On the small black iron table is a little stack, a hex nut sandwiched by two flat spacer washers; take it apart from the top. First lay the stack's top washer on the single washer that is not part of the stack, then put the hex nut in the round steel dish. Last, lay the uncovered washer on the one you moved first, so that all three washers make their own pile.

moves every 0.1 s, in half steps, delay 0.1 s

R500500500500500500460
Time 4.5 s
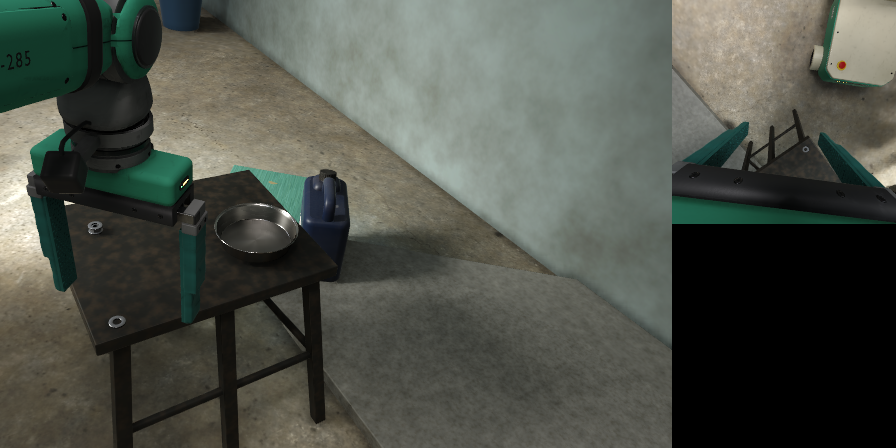C535 R460607355500600500402500520128e436513264

R495504509500500500460
R487508525500500500460
R475518548500500500460
R466528572500500500460
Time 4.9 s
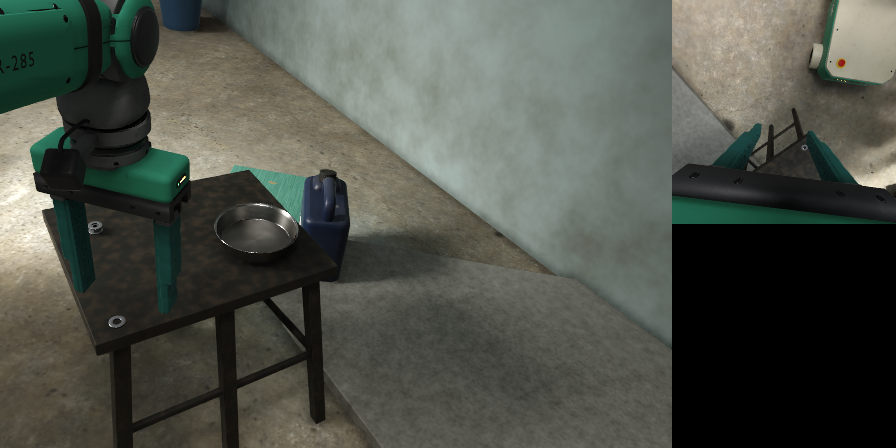C535 R458608359500600500402500520068e436514266

R457534587500500500485
R451536593
R452536595
R453536597
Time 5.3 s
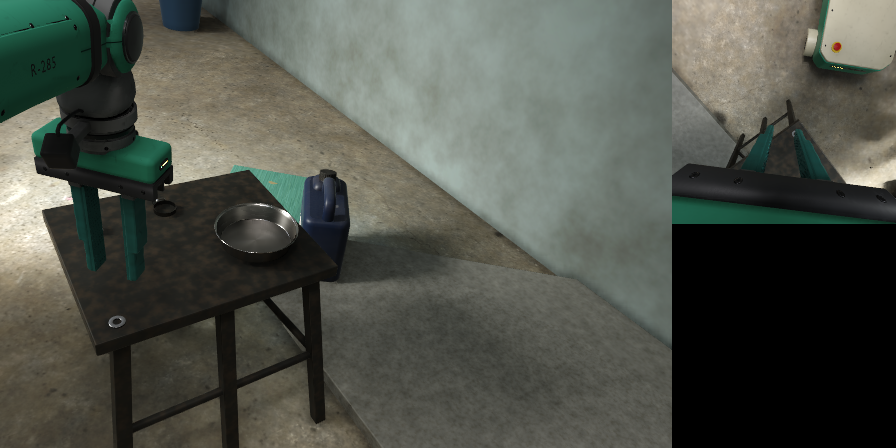C535 R448616380499600500402499520038e437524286

R453538597
R453538597e493528593
R452536595e491524594
R452536595e485522594
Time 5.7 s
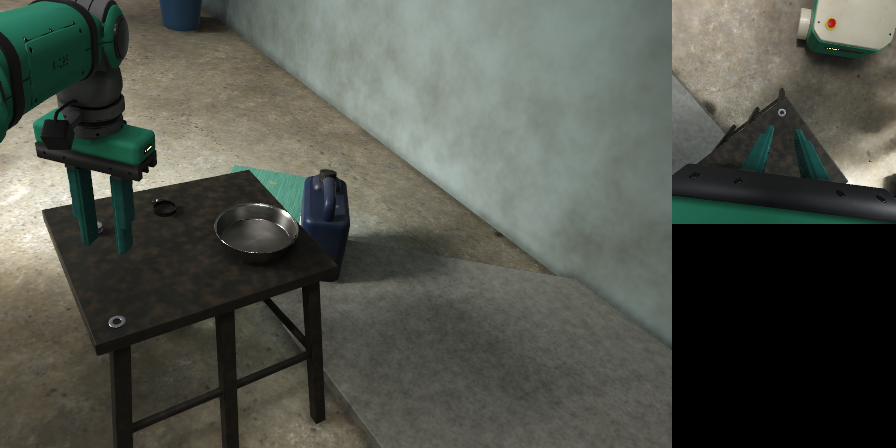C535 R439623398499600499402499520038e436530301

R453536597
R453536597
R453536597
R453536597
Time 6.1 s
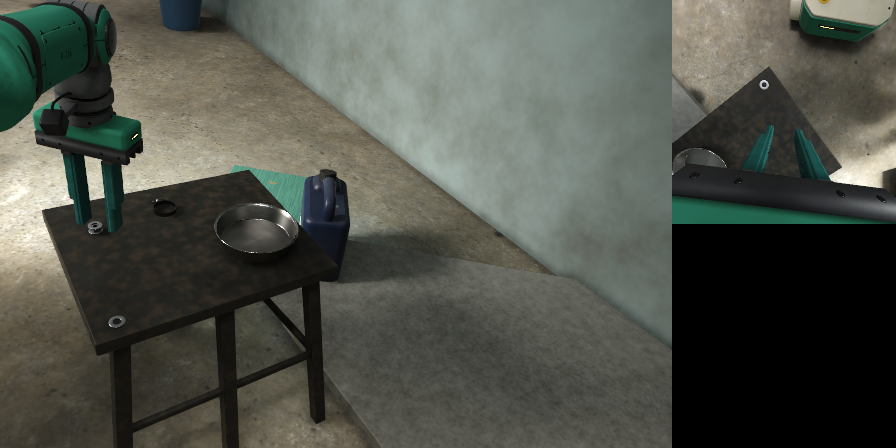C535 R428631418499600499402499520038e432534323

R454538594
R456540594
R463544580
R472546560
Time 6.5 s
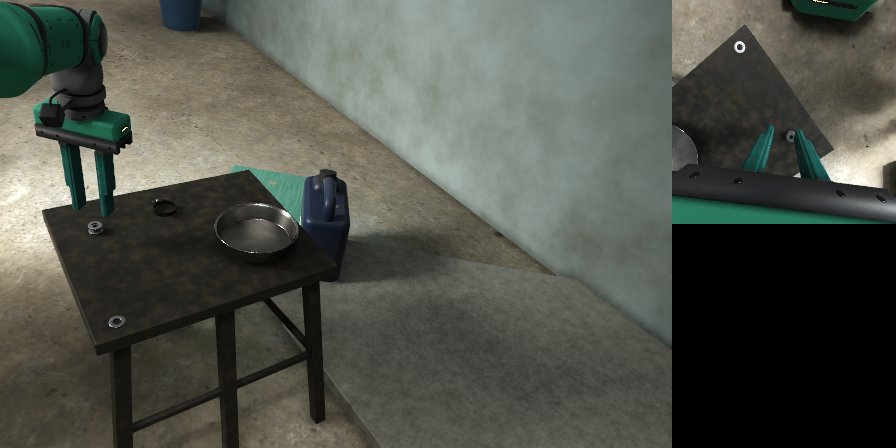C535 R418641439499600499402500520038e423534351

R486540537
R496530517
R502518505
R501510502
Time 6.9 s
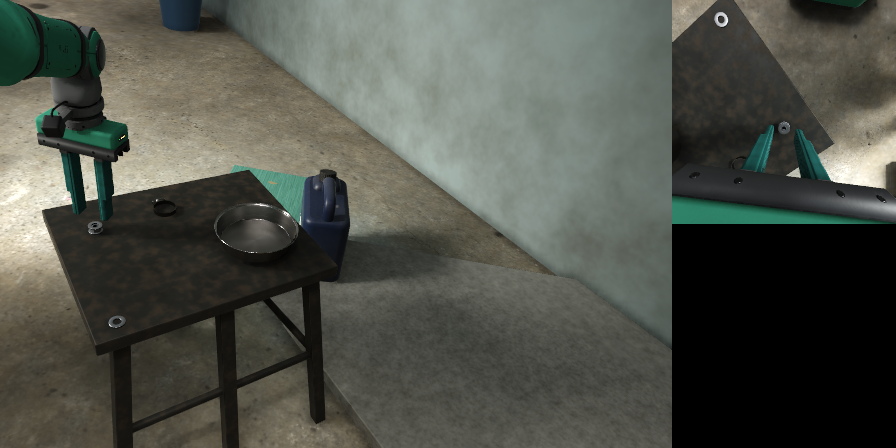C535 R416648444500600499402500520038e418534358

hold
hold
hold
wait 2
R499512498500500500494
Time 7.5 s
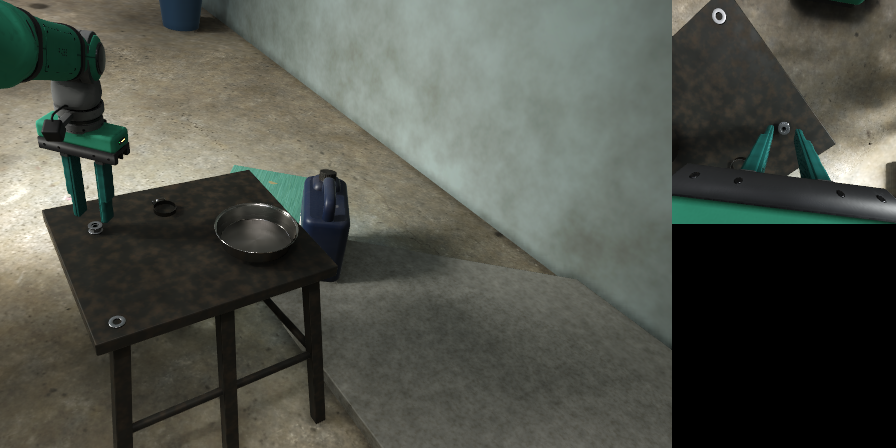C535 R416649444500600500402500520038e418534358

R499526498
R499526498
R500518500
R500510500
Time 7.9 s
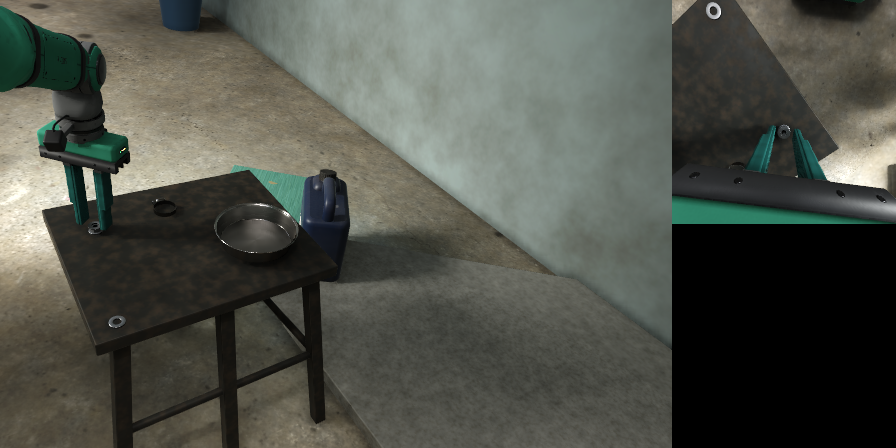C535 R416653444500600500402500520032e416535359

hold
R500502500
hold
hold
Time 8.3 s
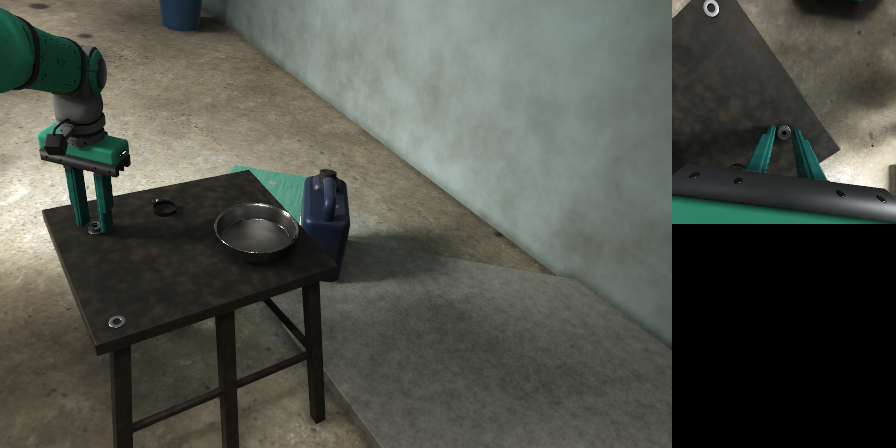C535 R416654444500600500402500520032e415535360

hold
R500500500500500500489
hold
hold
R500500500499500498497
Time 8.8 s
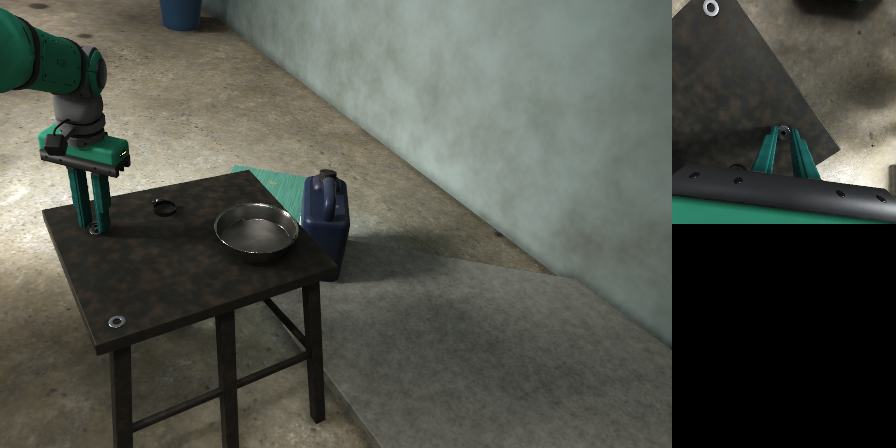C535 R416654444500600500402500520023e415535360

hold
R500498500500500500500
hold
R500500500
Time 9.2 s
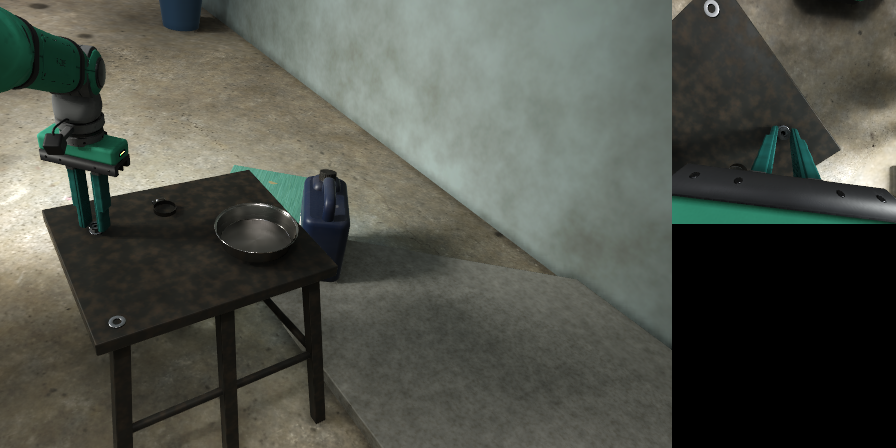C535 R416654444500600500402500520023e415535360

hold
R500494500
R500484500
R506472489
R515464469
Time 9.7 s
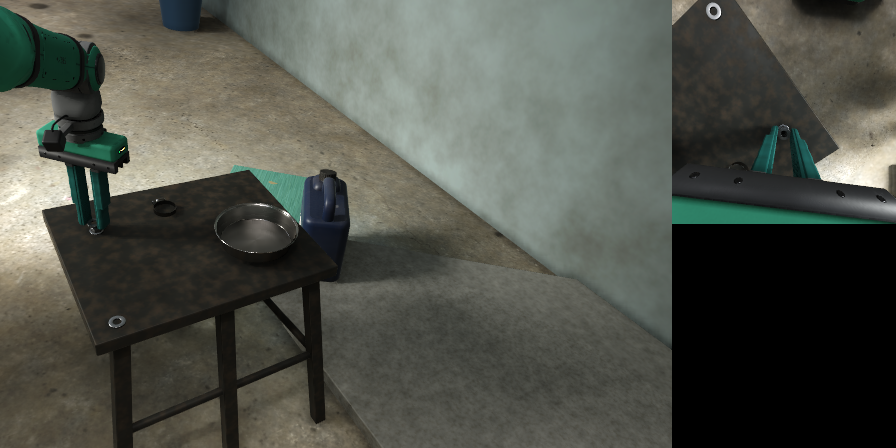C535 R416652444500600500402500520023e416535359

R529466446
R537480425
R542492412
R544498406
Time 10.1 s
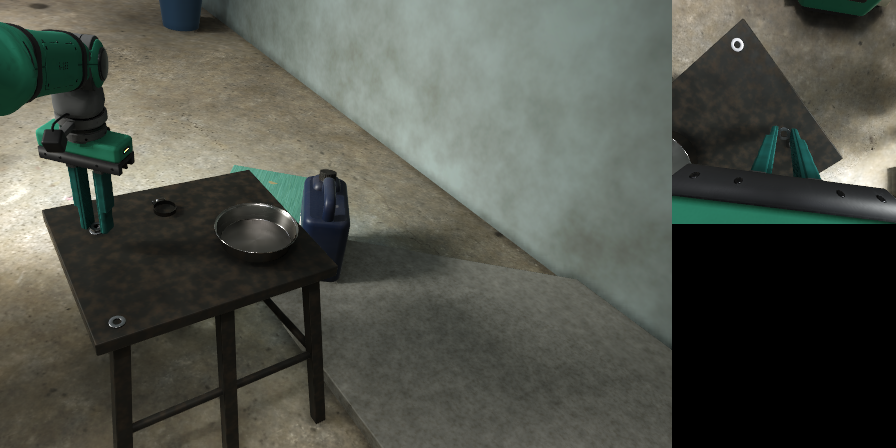C535 R422646431500600501402500520023e423536344

R547500407
R545500408
R545500408
R545502408
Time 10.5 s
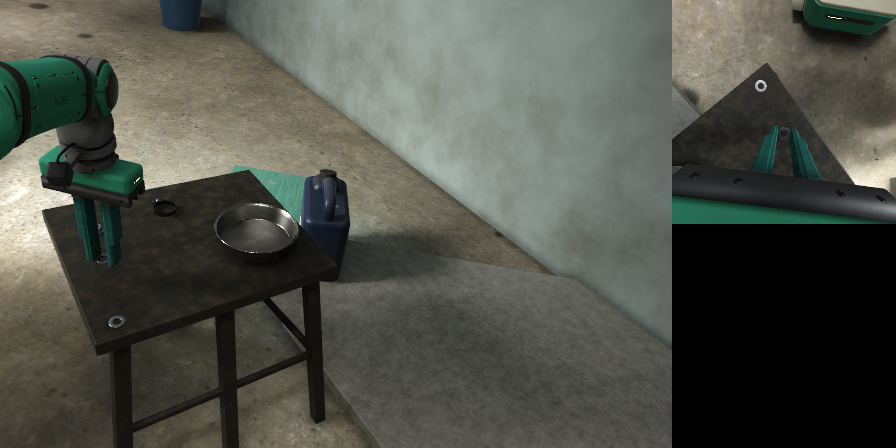C535 R432646411500600501402500520023e427538324

R542504416
R536508427
R525512448
R515516469
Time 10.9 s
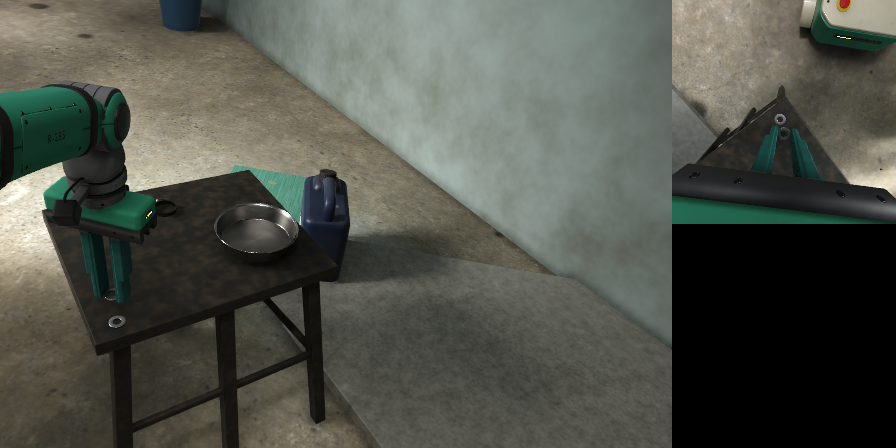C535 R440648394500600500402500520023e428537306

R506514489
R503508497
hold
hold
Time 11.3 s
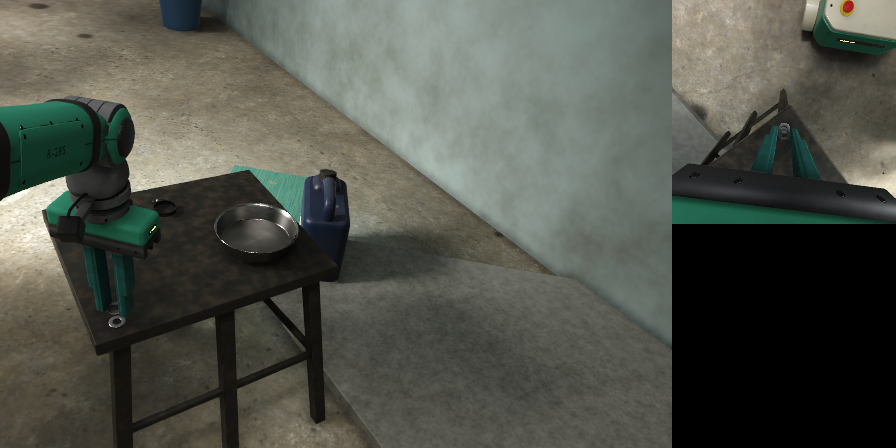C535 R441650392500600500402500520023e428537305

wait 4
R498514501
R498530501
R500530500
R500520500
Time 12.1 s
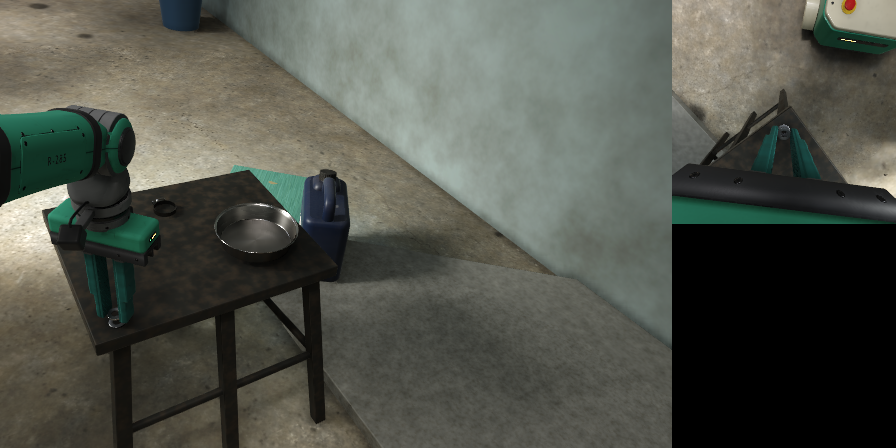C535 R441654392500600500402500520023e427539307

R500512500
R500506500
hold
hold
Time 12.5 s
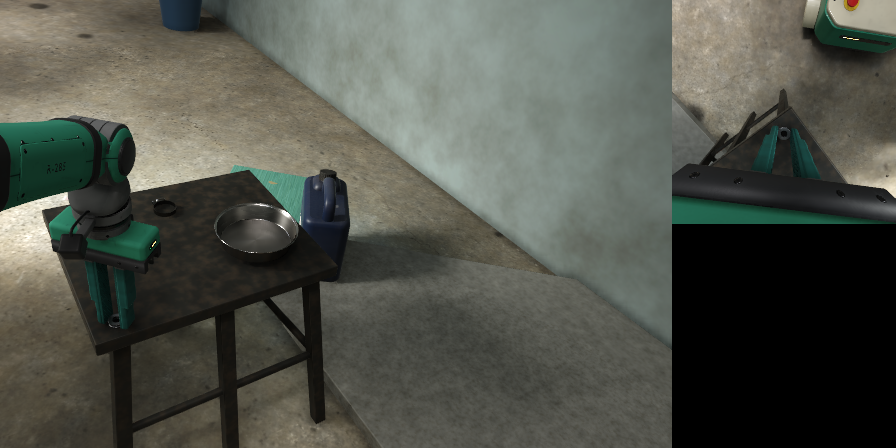C535 R441656392500600500402500520023e426539308

R500500500500500500511
hold
hold
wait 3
R500490500
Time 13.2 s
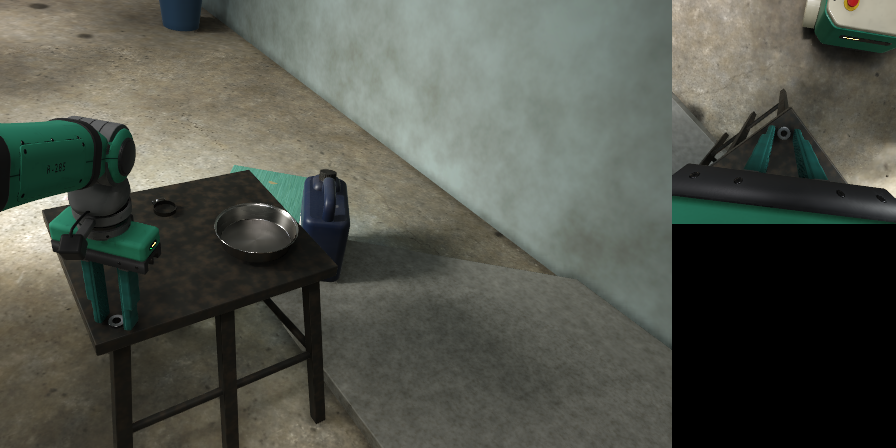C535 R441656392500600500402500520034e426539308

R499476503
R494462516504506498500
R485454531506514499500
R473462553510520498500
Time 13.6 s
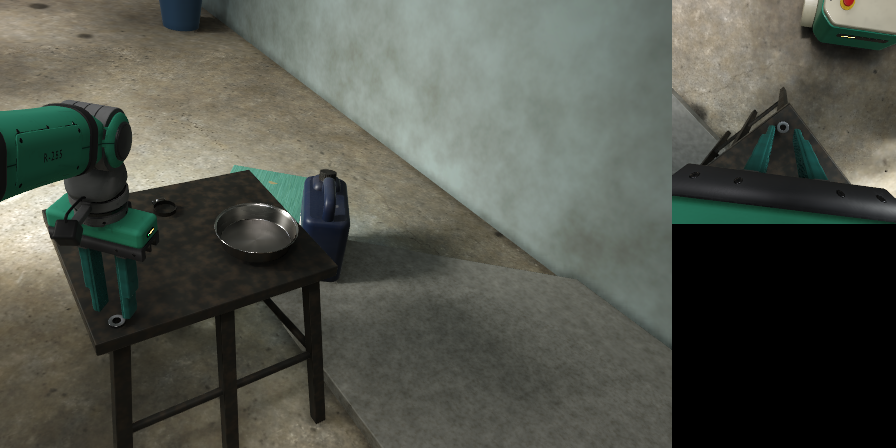C535 R440649395501600502403500525034e426539306

R464476573512526497500
R458490584513528494500e469524540
R459496586513530494500
R459498586515532494500
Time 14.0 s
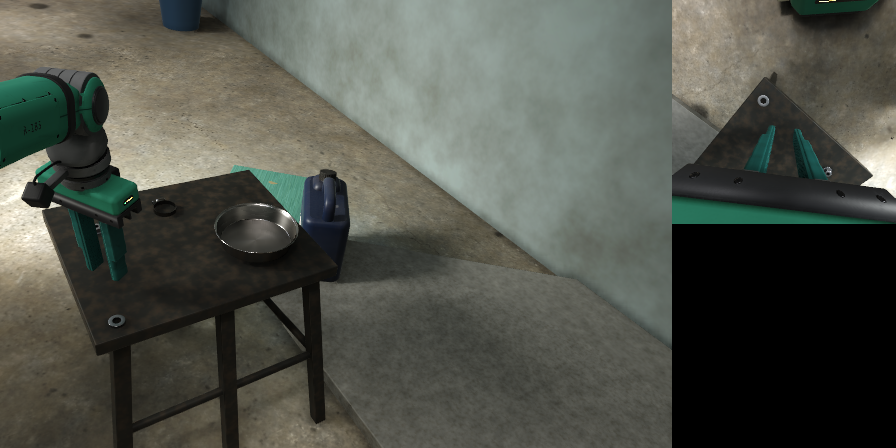C535 R432645412505599510410500543034e420544313

R461498585514532492500
R463498584513532490500
R463498584513532490500
R464500581512530488500
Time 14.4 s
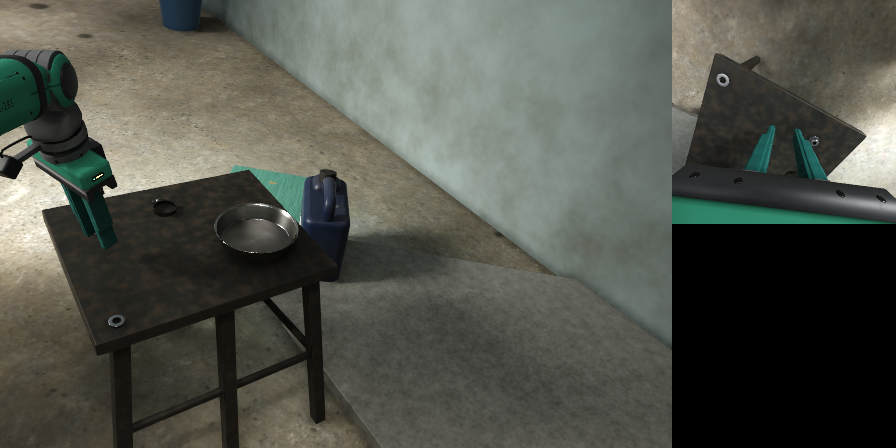C535 R424645430514598517423500564034e410549325

R466502576512530488500
R471506563512530488500
R480508548512528488500
R489510529509524490500
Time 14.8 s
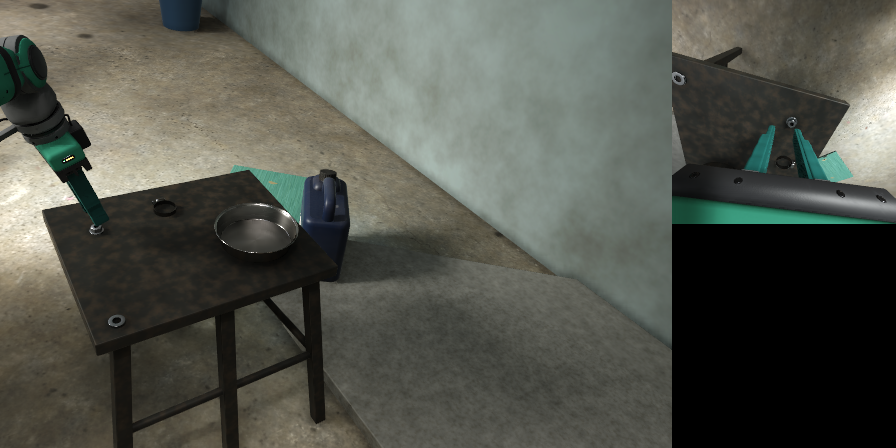C535 R418646442525595519437500577034e405550334

R497512512507518490500
R502508504504510494500
R501504502
hold
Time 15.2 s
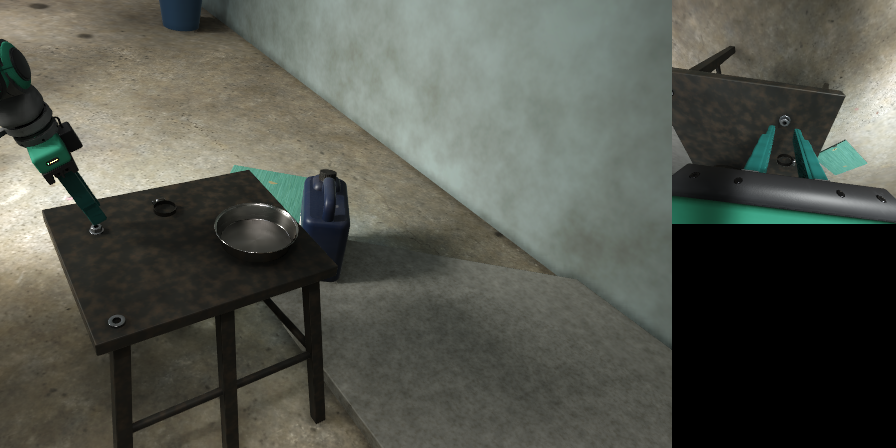C535 R417648445532593520446501584034e400551339

R500500500
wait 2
R502508499
R502518499
R502524499
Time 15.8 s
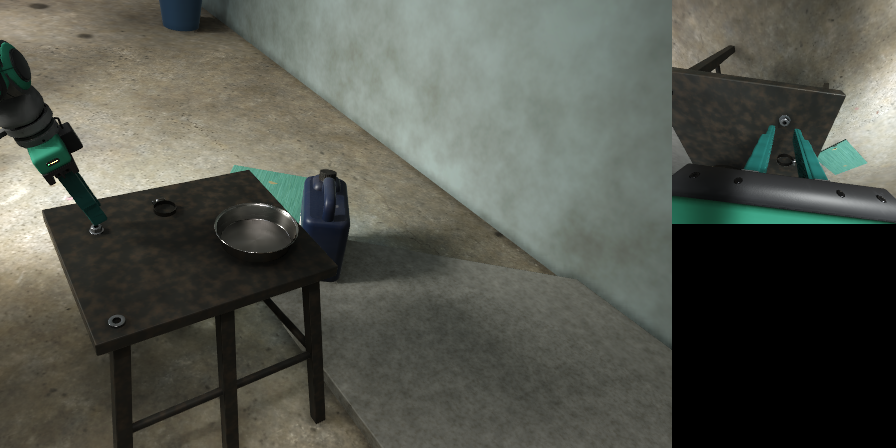C535 R417649445532593520446500584034e400551340

R502526499
R502520499
R500512500
hold
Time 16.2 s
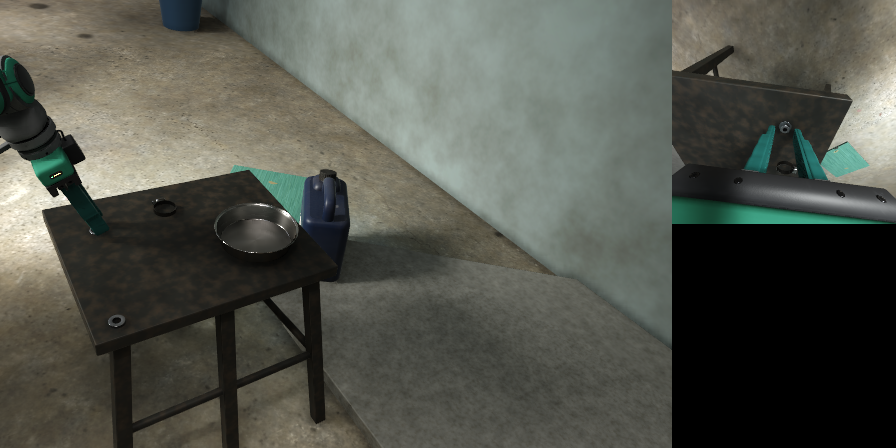C535 R417654445532593520446501584034e400551341

R500502500
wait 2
R500500500
hold
R500500500500500500479
hold
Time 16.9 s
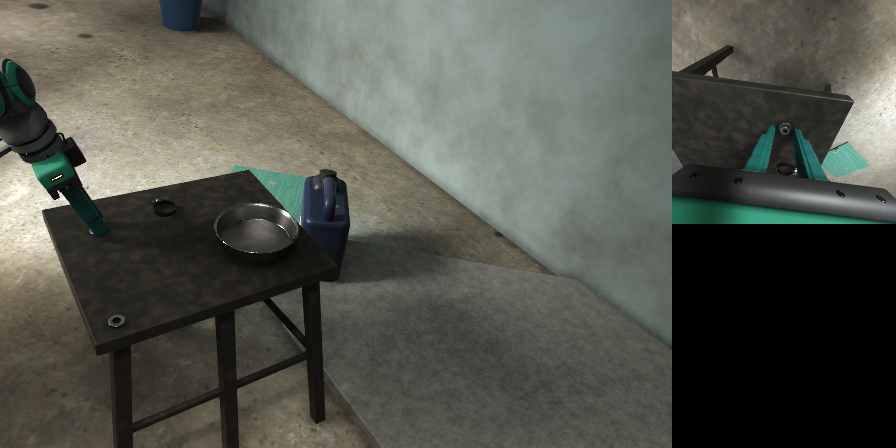C535 R417654445532593520446500584034e400551341

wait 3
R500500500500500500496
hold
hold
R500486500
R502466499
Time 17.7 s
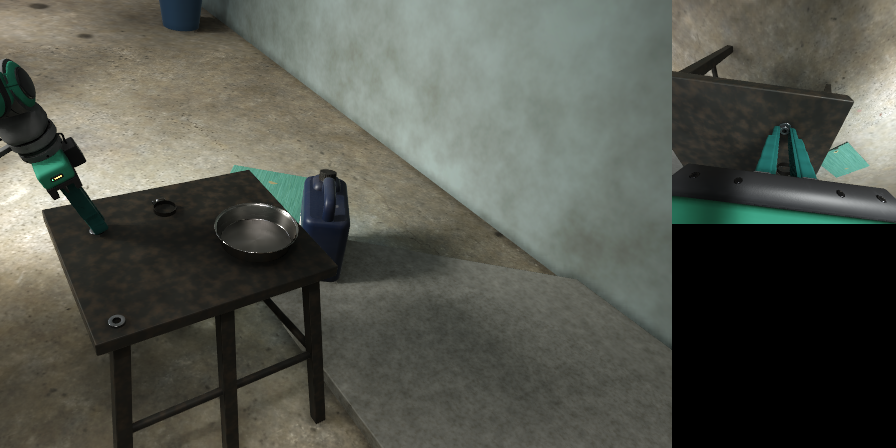C535 R417653445532593520446500584016e400551341

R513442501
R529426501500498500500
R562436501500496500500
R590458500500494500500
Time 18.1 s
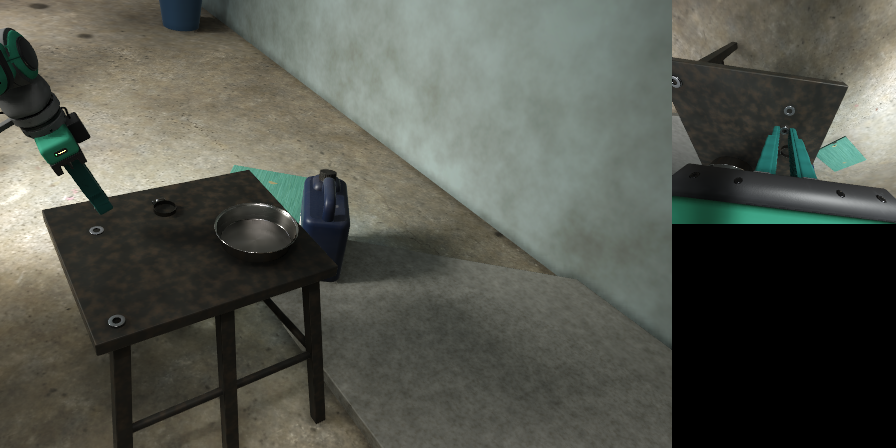C535 R424640445531593521444500583016e405550336

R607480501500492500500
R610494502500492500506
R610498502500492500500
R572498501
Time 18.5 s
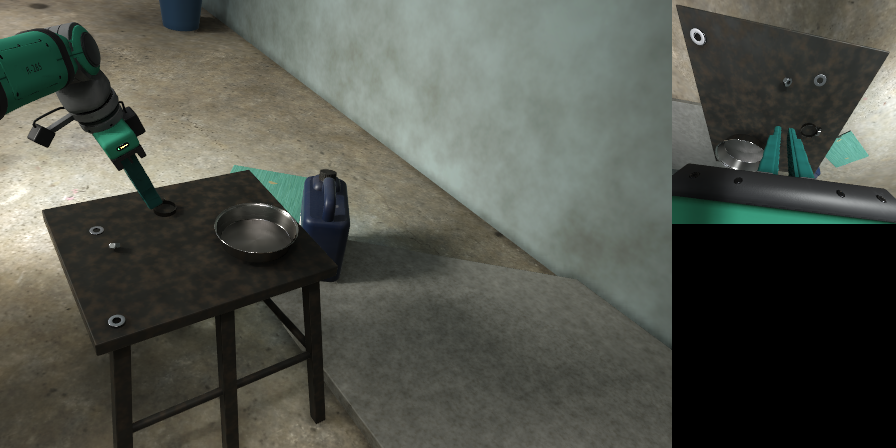C535 R447638445530593522440500580012e416544337

R529498501
hold
R500500500500500500520
R494502496500498500500
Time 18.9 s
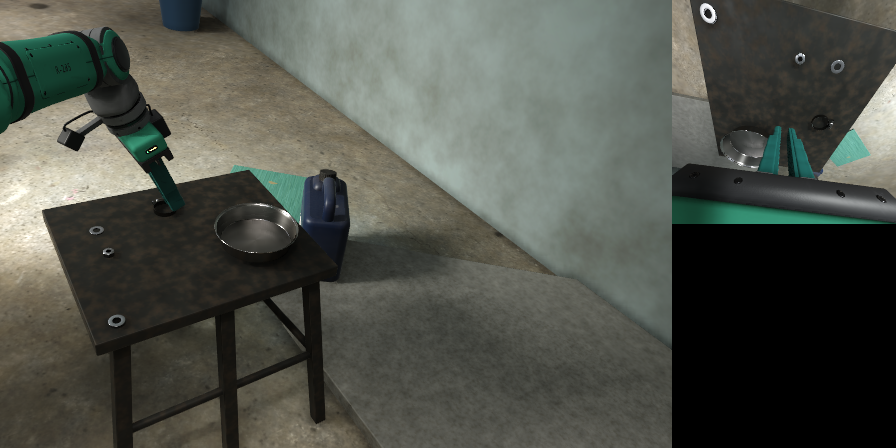C535 R451638445530593523439500579027e417542337

R483502490500492500500
R464506477500490500500
R445510465500488500500
R430514454500488500500
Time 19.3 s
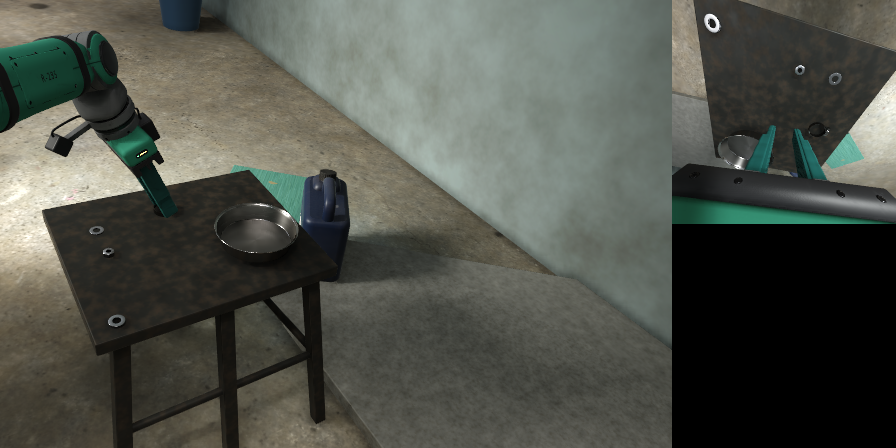C535 R445639442528593524435500576032e416544333

R423518449500488500500
R429528457500488500500
R444536468498488501500
R467536480498488501500
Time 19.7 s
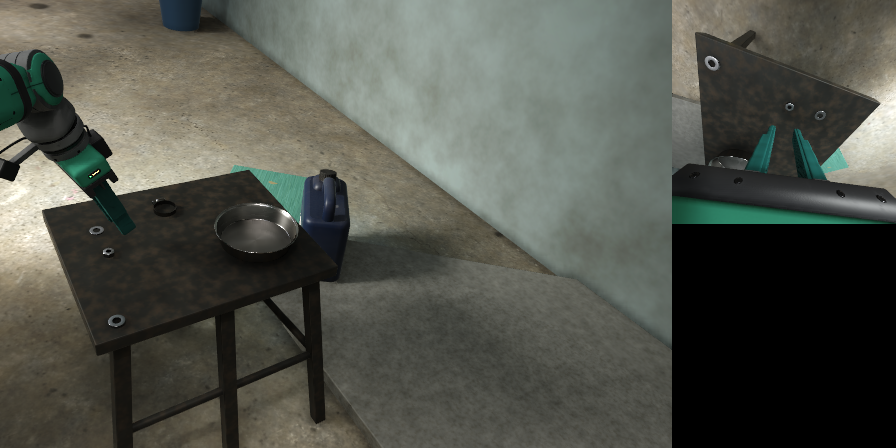C535 R429644431526593528427500569032e406552319

R485526491498490501500
R497516497500494500500
R500510500500496500500
hold
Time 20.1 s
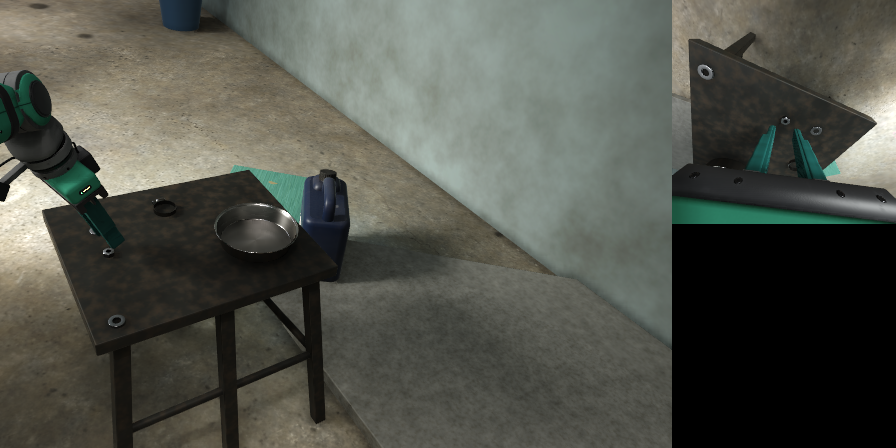C535 R427649430524593529424500565032e405552318

hold
R500502500
R499514498
R498528496
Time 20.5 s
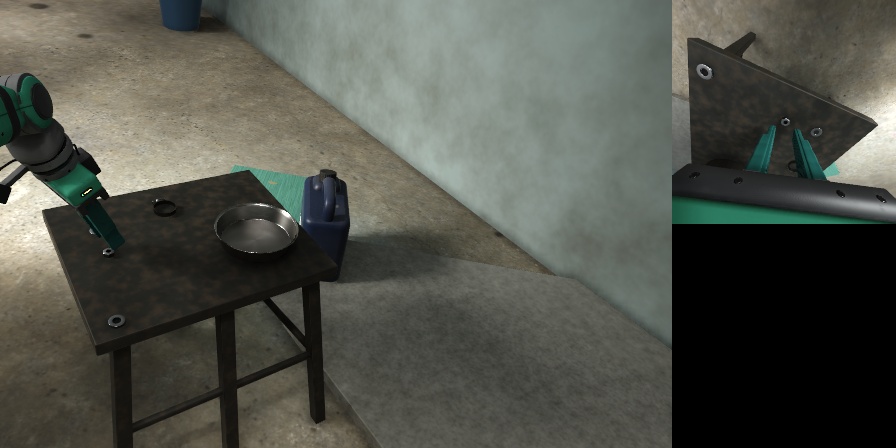C535 R427650430524593529424500565032e405552318

R499528498
R498520501
R498512501
R500508500
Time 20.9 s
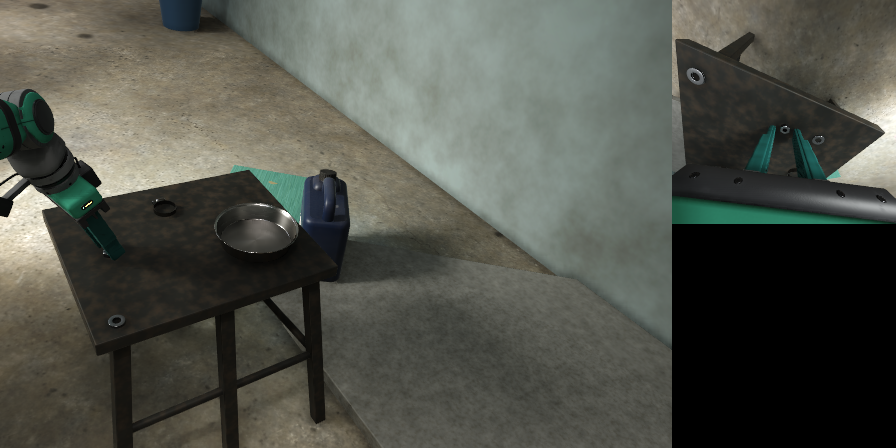C535 R427655430524593529424500565032e404552320

hold
hold
hold
R500500500500500500480
hold
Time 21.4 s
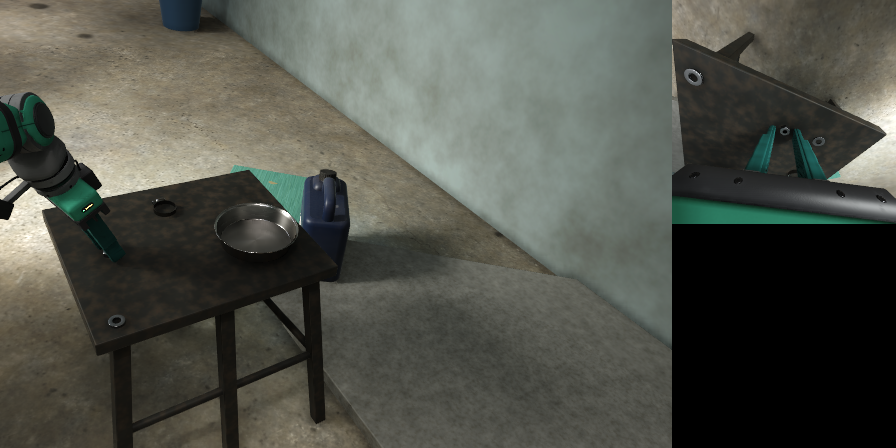C535 R427655430524593529424500565032e404552320

hold
hold
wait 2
R500486500
R500470500
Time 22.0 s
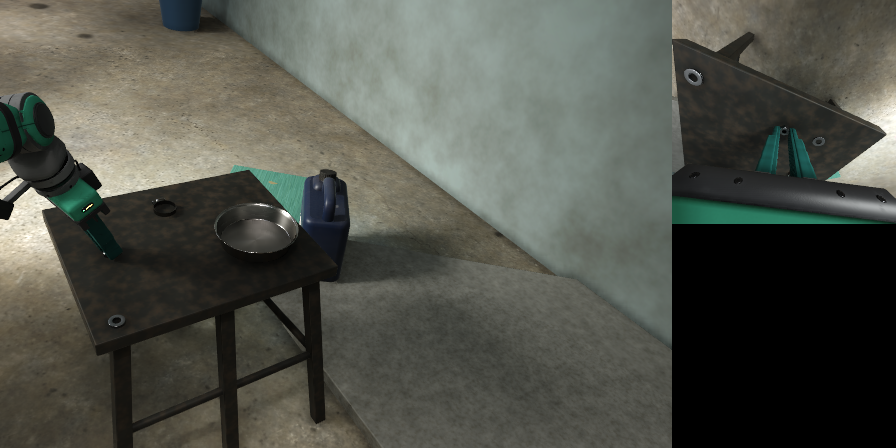C535 R427655430524593529424500565016e404552320

R507446501
R520430506e530486489
R551432512498502501500
R574450520
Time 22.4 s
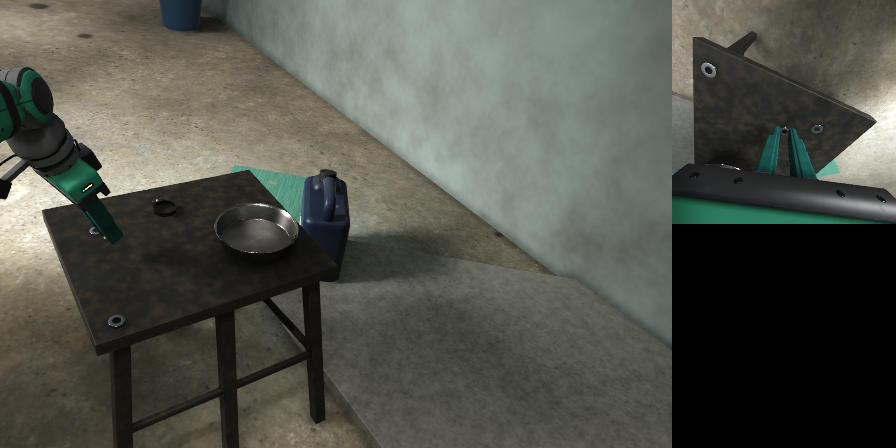C535 R430643431524593529424500565016e409550318

R592472525500502500500
R600490528
R602498527
R602498527502502499500
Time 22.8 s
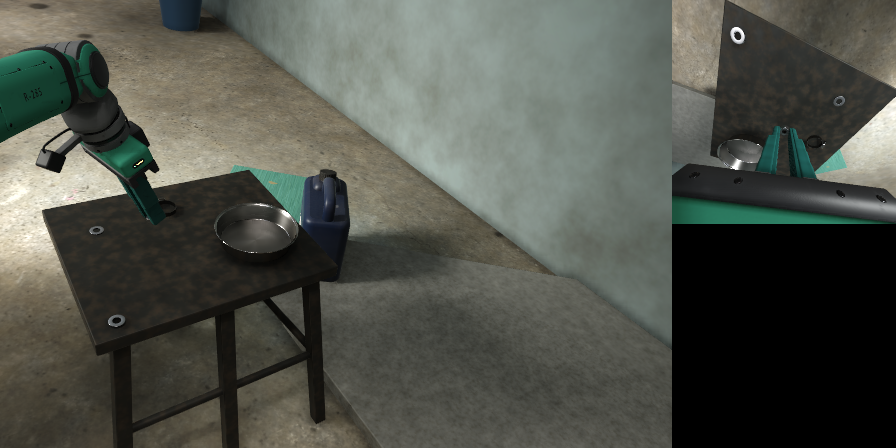C535 R447638435525593528425500566016e417545323

R603498527
R601500526
R598508525500502500500
R594518524
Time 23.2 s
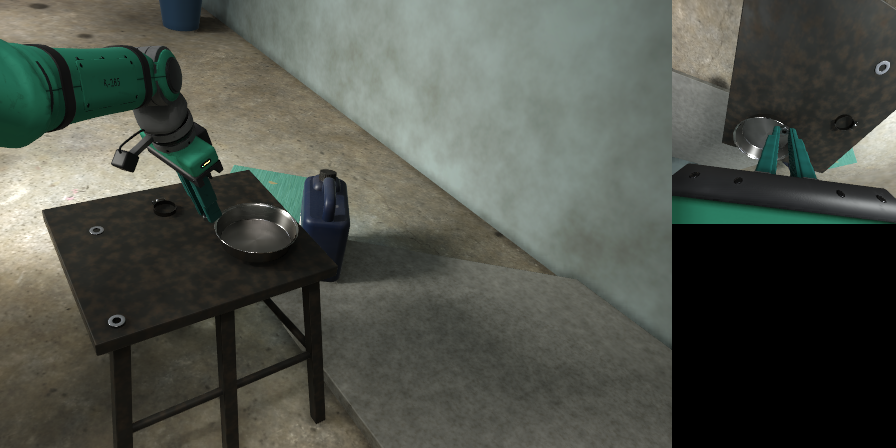C535 R469638441525593528425500567016e427536335

R572534519500502500500
R546548510
R521550504501502497500
R509540500
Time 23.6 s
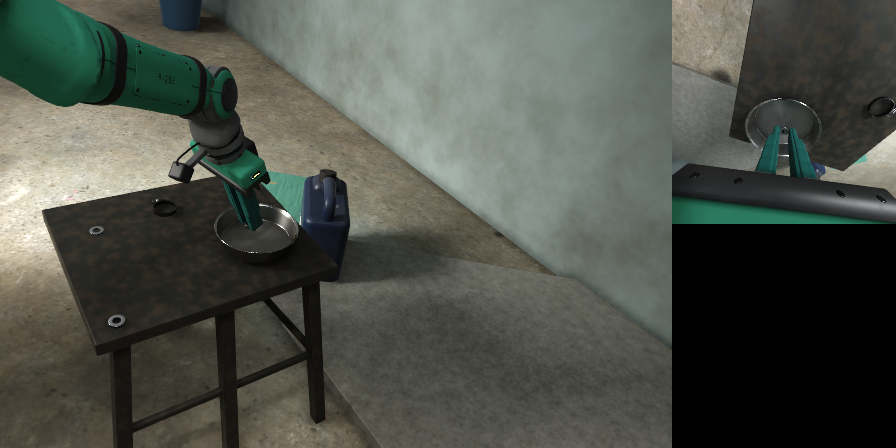C535 R485645445524593527426500568016e428528353

R500528500500502500500
R500516500
R499508498
R499504498
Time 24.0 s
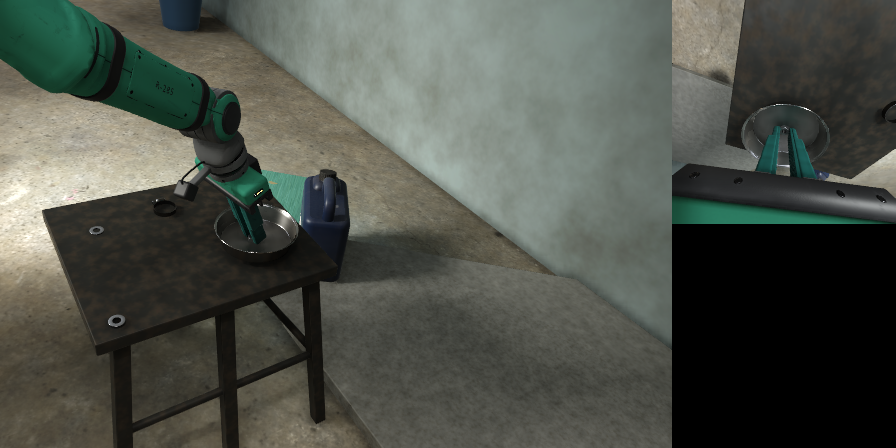C535 R486651446525593527427500568016e423527362

hold
hold
hold
R500500500500500500510
hold
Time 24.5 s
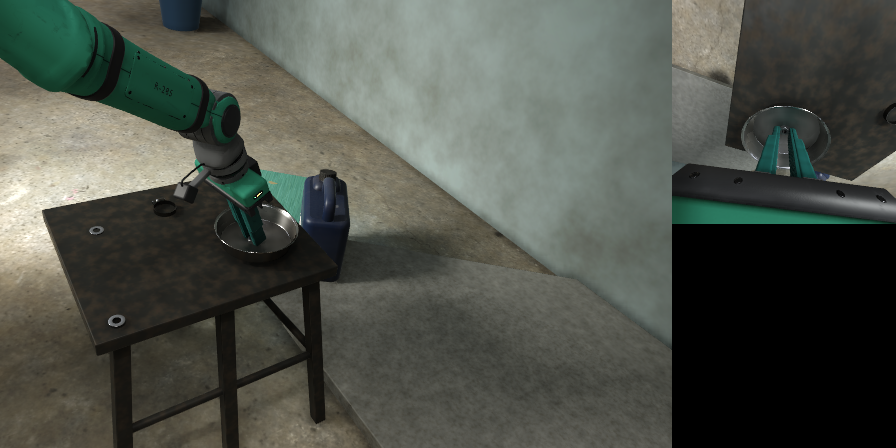C535 R486651445525593527427500568016e423527363

hold
hold
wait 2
R498484501500500500512
R496464500
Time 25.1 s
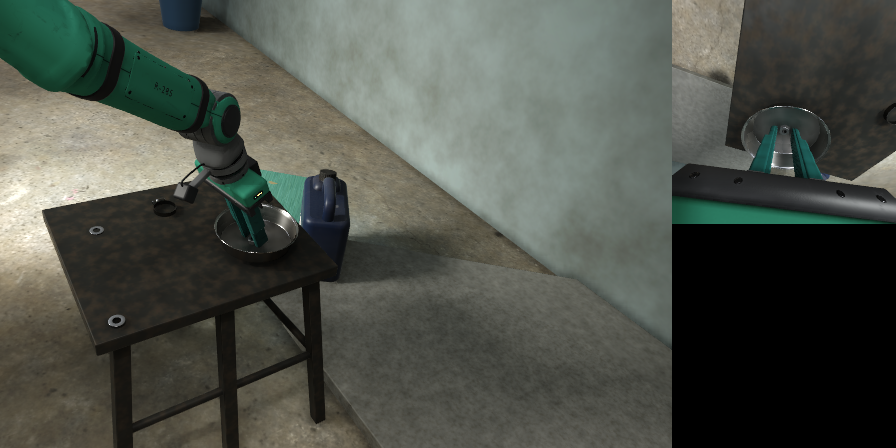C535 R486651445525593527427500568026e424527361

R478446499498500501500
R454438500495500504500
R430452500494500507500
R412476499491500508500
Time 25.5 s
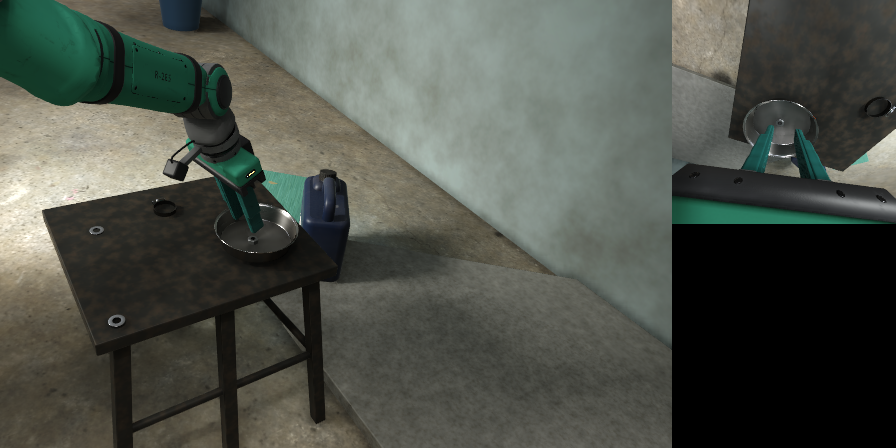C535 R481641445525593526427500568038e429529348

R399494499489500509500e482520488
R394500498490500511500
R388504499488500512500
R384504499488500512500
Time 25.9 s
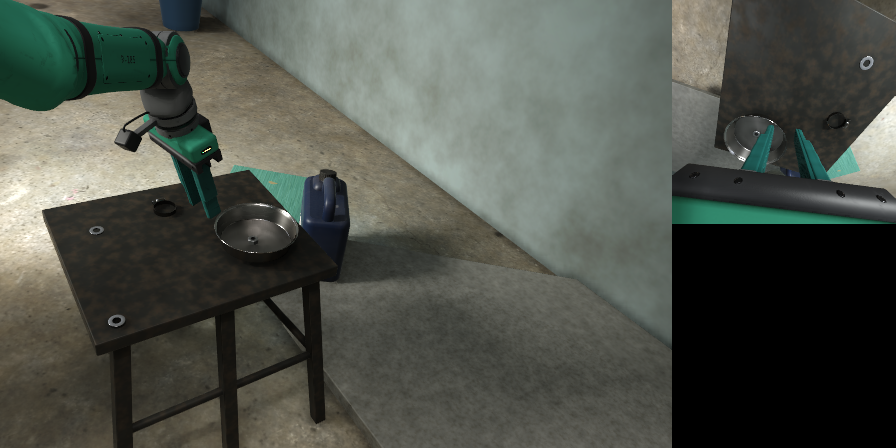C535 R458638445518597519427500569038e426534344

R382502500488500512500
R383504497488500512500
R385510498488500512500
R390520498490500511500
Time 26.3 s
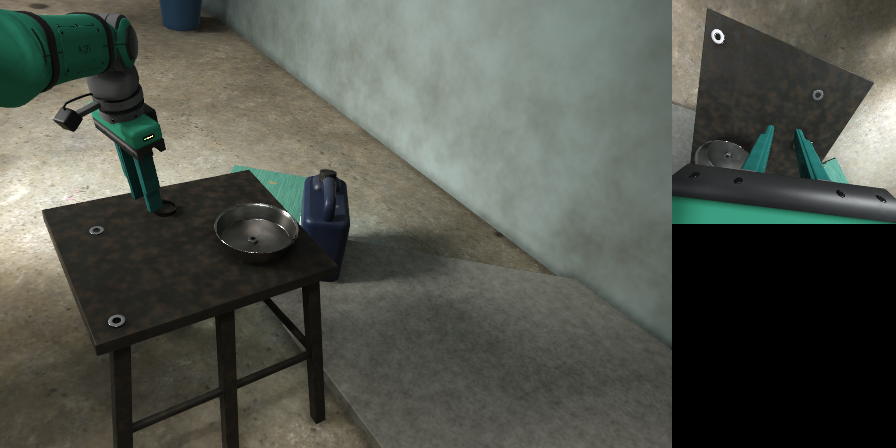C535 R436639445511599511427500569038e422536345

R412538499490500511500
R442554497490500511500
R473550499491500508500
R490534498494500507500
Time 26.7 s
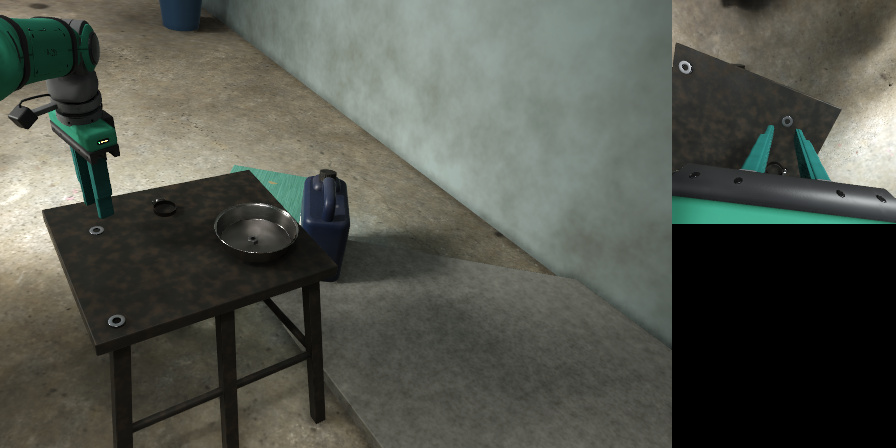C535 R417646444503600503427500569038e416538352

R500516500497500503500
R502506499
R500502500
hold
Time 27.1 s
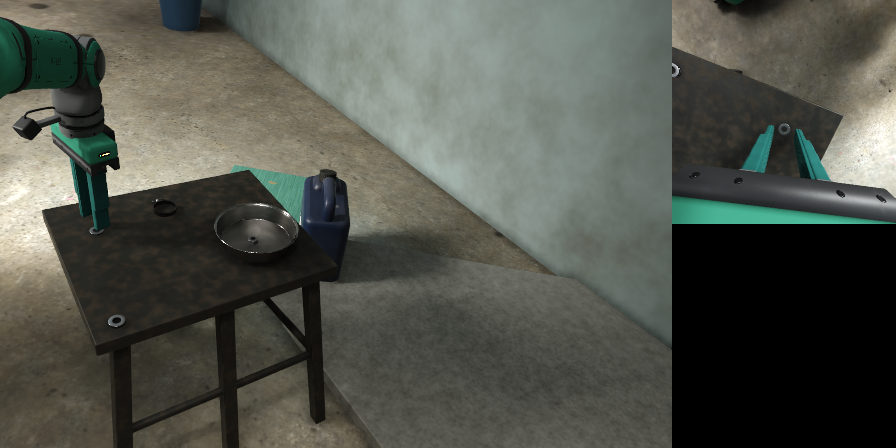C535 R416651444501600500427500569038e414537357

hold
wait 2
R500508500498500501494
R500516500
R498522501
